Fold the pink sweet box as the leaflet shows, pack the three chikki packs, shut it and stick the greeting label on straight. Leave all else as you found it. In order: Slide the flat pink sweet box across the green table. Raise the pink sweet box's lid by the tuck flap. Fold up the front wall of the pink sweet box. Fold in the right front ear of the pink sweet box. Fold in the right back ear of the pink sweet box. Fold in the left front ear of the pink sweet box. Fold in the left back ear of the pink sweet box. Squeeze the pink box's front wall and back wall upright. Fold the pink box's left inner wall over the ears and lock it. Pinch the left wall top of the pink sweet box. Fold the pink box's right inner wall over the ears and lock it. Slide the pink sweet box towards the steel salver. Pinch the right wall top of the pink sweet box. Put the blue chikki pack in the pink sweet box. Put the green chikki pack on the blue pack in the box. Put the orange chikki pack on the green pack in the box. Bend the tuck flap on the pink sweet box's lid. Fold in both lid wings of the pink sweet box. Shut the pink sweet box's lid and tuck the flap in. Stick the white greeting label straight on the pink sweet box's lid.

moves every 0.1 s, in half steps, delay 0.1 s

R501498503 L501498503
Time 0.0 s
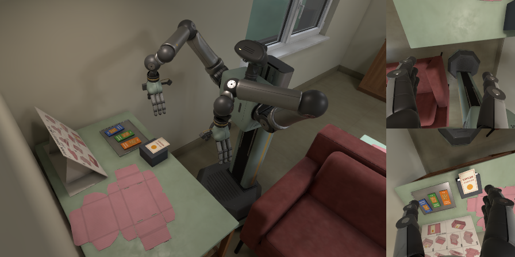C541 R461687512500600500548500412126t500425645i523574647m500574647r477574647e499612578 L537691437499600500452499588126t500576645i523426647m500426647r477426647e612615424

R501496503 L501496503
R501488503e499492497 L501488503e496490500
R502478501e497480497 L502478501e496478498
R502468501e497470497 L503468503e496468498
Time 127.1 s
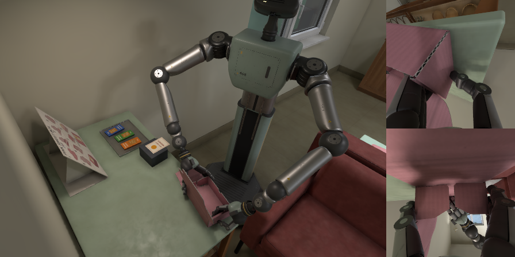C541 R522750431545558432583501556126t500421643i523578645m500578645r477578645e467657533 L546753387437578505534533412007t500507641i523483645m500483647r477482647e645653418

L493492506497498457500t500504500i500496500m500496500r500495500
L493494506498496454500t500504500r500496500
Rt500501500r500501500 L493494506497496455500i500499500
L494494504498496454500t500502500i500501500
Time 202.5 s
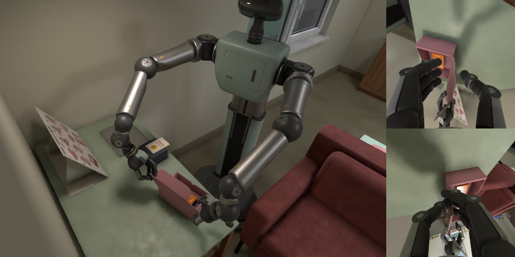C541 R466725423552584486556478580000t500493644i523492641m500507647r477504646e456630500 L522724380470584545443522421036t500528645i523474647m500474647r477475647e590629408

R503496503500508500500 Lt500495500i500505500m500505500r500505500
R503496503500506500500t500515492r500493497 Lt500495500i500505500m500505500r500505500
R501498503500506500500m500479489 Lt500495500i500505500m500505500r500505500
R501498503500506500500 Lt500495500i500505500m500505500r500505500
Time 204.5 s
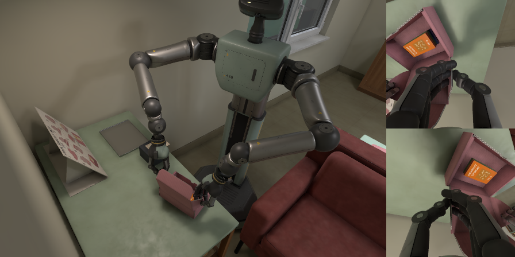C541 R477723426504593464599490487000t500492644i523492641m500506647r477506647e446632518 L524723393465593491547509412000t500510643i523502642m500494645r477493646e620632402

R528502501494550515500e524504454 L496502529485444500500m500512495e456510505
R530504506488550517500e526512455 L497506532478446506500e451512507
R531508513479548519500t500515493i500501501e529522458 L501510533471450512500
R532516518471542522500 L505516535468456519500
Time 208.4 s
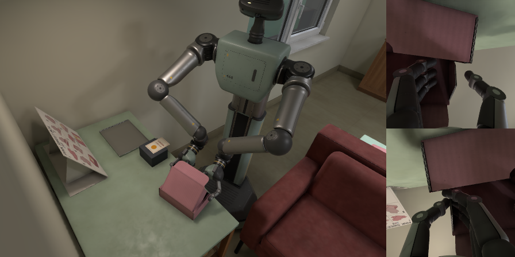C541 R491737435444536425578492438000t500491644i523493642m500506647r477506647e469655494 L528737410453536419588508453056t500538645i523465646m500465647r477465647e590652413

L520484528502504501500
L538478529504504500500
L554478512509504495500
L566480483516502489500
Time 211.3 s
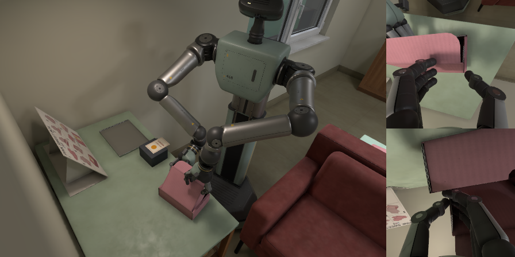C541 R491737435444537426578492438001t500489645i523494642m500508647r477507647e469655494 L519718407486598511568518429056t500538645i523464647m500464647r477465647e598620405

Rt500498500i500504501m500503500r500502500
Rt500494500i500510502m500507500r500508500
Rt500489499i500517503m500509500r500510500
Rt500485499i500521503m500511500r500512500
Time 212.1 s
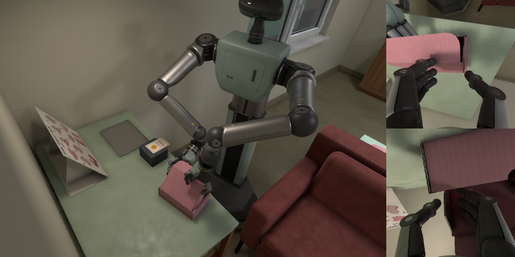C541 R491737435444537426578492438033t500471644i523520646m500521647r477521646e469655494 L519718407486598511568518429056t500538645i523464647m500464647r477465647e598620405

Rt500506501
R503496503i500501500
hold
Rt500501500
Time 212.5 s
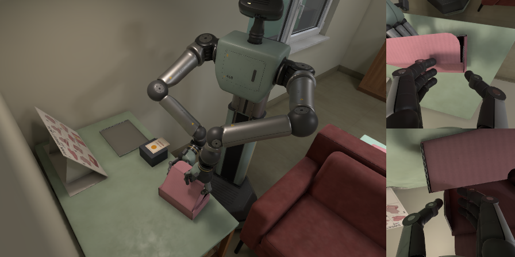C541 R491737435444537426578492438028t500476645i523521647m500522647r477522646e469655494 L519718407486598511568518429056t500538645i523464646m500464647r477465647e598620405

R503498503 Li500500501
hold
R504496506
R516490518500504500500
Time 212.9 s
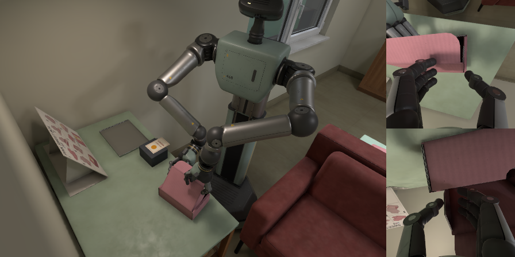C541 R491737435444537426578492438028t500476645i523522647m500522647r477522646e469656495 L519718407486598511568518429056t500538645i523464647m500464647r477465647e598620405

R526484535500506500500 Li500501500
R517482551503506497500 Li500501500
R497480558508506492500
R465482561514504488500
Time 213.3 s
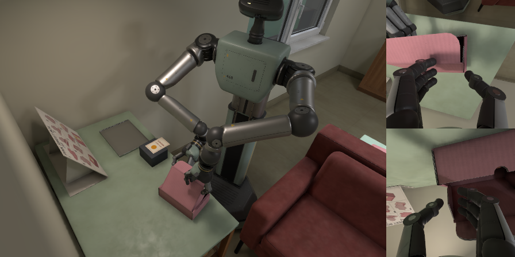C541 R495734443442540429575492435028t500476645i523522647m500522647r477522646e465663504 L519718407486598511568518429056t500538645i523464647m500464647r477465647e598620405

R440486559522500483500
R450486546531496474500
R478482532535494465500e450464585
R499478523536494461500e469498582
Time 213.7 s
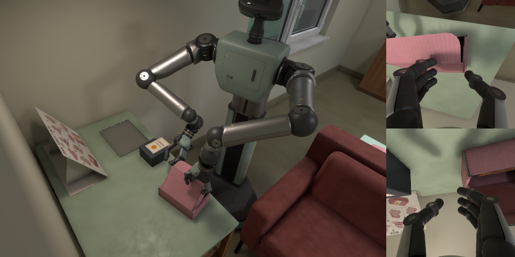C541 R485731455451561438574493433028t500476645i523522647m500522647r477522646e452655519 L519718407486598511568518429056t500538645i523464647m500464647r477465647e598620405

R503476523542492457500e479486554
R508474523549490451500e478450521
R511476520551490448500e474422504
R512478518544492454500e481420494 L502500501
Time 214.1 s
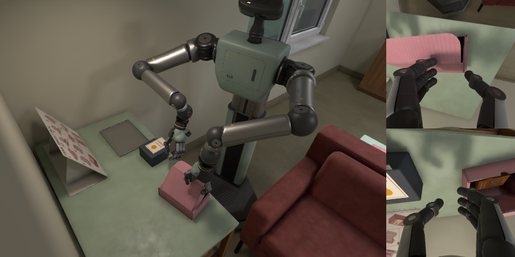C541 R486727460479590461575490435028t500476645i523522647m500522647r477522646e445650531 L519718407486598511568518429056t500538645i523464647m500464647r477465647e598620405

R508484508527496472500e489448491
R504494502
hold
Li500499500
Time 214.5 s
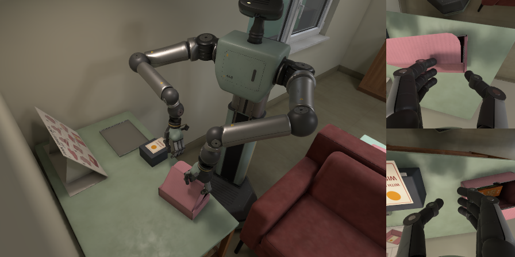C541 R488725462496597477575488435028t500476645i523522647m500522647r477522646e442639531 L519718407486598511568518429056t500538645i523464647m500464647r477465647e598620405

hold
hold
R503498499
hold
Li500499501
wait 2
R512498497499506497500e504494486 L491516505497506501500
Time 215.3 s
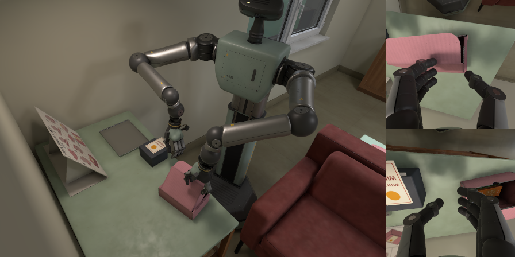C541 R488725462495597477575488435028t500476645i523522647m500522647r477522646e443639530 L519717407486598511568518429056t500538645i523464647m500464647r477465647e598620405

R525496493501512494500e505484474 L481532509497512501500
R528494490501514494500e507484468 L475540509499514502500
R528494490502514494500 L470540504499516506500
R530492491502514494500e506490470 L465538500504518511500i500499500
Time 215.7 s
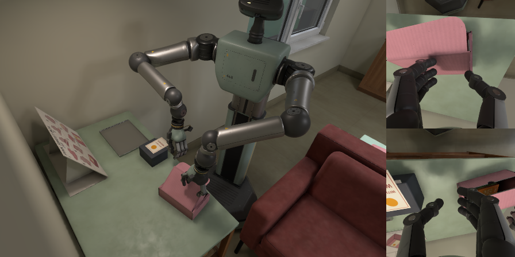C541 R492725460497597477568485428028t500476645i523522647m500522647r477522646e443637526 L514724408486598512562518423056t500538645i523464647m500464647r477465647e593622407

R529492493501514494500e508482471 L460532496508518512500
R529494493501514494500e510486472 L457530494512518514500
R529494493501516494500 L456532492513518516500
R529494493501516494500 L455534489514518517500
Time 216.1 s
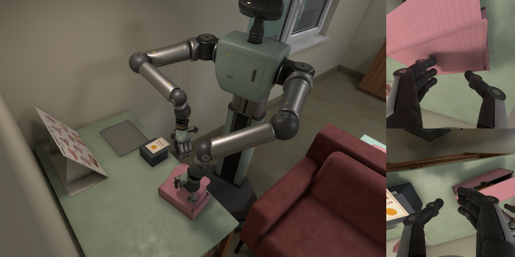C541 R498723459499598478559483421028t500476645i523522647m500522647r477522646e445634520 L505731407479595521549529418056t500538645i523464647m500464647r477465647e587628410

R527494492501514494500e511490474 L456532490518516519500
R530494491502514494500e508484471 L464532493528512527500
R531492489502516494500e513490469 L477528499534504532500
R548494479502520490500e521500461 L499518508534498532500
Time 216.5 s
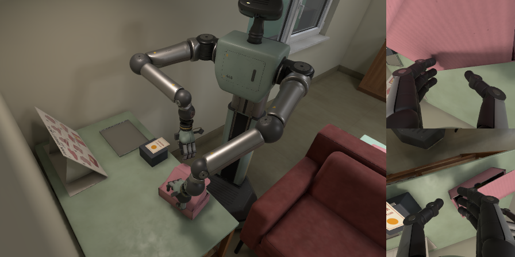C541 R504723457501598479549481415028t500476645i523522647m500522647r477522646e448633514 L496738405467586540533550420056t500538645i523463647m500464647r477465647e579638415

R565496465502524490500e531502444 L512508518529494528500i500501500
R565504454501516494500 L513502514516494518500
R554510449501506498500 Li500502500
R533508469 Li500503500
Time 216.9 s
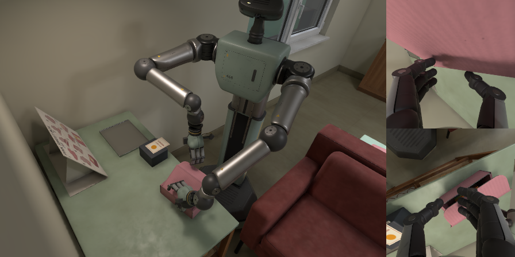C541 R516723448503598480537480409028t500476645i523522647m500522647r477522646e454633503 L497739407453571552526568431056t500538645i523462647m500464647r477465647e585648415

L501498503500500500500
Li500504500
hold
hold
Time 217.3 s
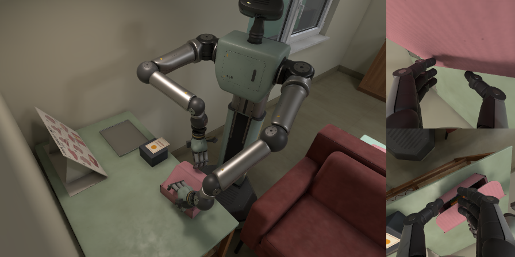C541 R519724446503598480536480409028t500476645i523522647m500522647r477522646e458634498 L496739407453571552526568431056t500538645i523463647m500464647r477465647e585648414

L503498503
R502500501500504500500
R506504501501510498500
R506512501498510499500 L502500505503502499500
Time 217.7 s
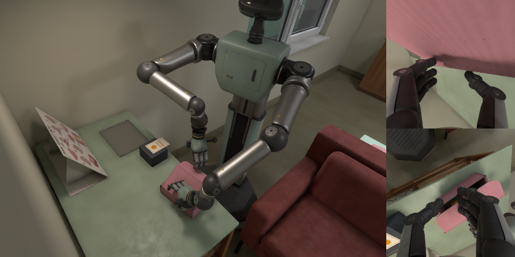C541 R519724445503598480534480408028t500476645i523522647m500522647r477522646e458634498 L496739407453571552526568431056t500538645i523464647m500464647r477465647e585648414

R504520502494506504500 L499500508506504496500
R502524501492502508500 L497500512507504494500
R500526500490500509500r500501501 L496498514507506494500
R499526497486500512500 L498498510504506495500
